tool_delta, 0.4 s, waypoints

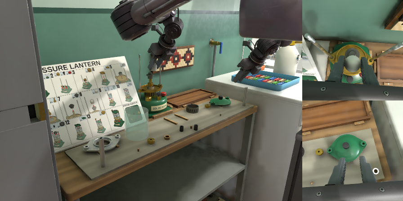R 411 284 1114, -32 81 48, 83 0 55, 27. L 12 214 1072, -37 81 45, 78 0 63, 30. Base. Camera 433, 0 33 94, 100 0 0

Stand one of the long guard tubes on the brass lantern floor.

R474551493497501503500 L500500500500500500499 B500500500
